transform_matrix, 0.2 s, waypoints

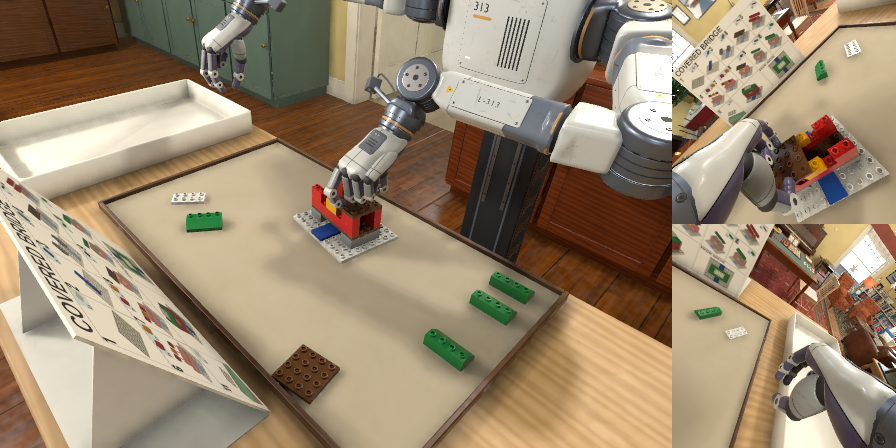R 520 -393 181, 0 -1 -100, 98 -22 0, 17, tips 15 30 124, 24 63 125, 7 63 125, -10 40 66, -21 39 60. L 535 15 82, -1 -1 -100, -99 17 1, 30, tips 15 -16 108, 16 -78 108, 7 -45 62, -10 -42 56, -22 -42 51. Base. Camera 1029 460 519, -57 -57 -59, -72 69 3
right matrix: 0.221 0.975 -0.005 0.520 0.975 -0.221 -0.006 -0.393 -0.007 -0.003 -1.000 0.181; gripper: 0.017; thumb: 0.015 0.030 0.124; index: 0.024 0.063 0.125; middle: 0.007 0.063 0.125; ring: -0.010 0.040 0.066; little: -0.021 0.039 0.060
left matrix: -0.165 -0.986 -0.009 0.535 -0.986 0.165 -0.009 0.015 0.010 0.007 -1.000 0.082; gripper: 0.030; thumb: 0.015 -0.016 0.108; index: 0.016 -0.078 0.108; middle: 0.007 -0.045 0.062; ring: -0.010 -0.042 0.056; little: -0.022 -0.042 0.051
base: 0.000 0.000 0.000

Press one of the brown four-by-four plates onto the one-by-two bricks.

right matrix: 0.221 0.975 -0.005 0.520 0.975 -0.221 -0.006 -0.393 -0.007 -0.004 -1.000 0.181; middle: 0.007 0.063 0.126; ring: -0.010 0.041 0.065
left matrix: -0.165 -0.986 -0.010 0.534 -0.986 0.165 -0.008 0.016 0.010 0.009 -1.000 0.086; gripper: 0.036; thumb: 0.015 -0.012 0.114; index: 0.016 -0.082 0.115; ring: -0.011 -0.042 0.056
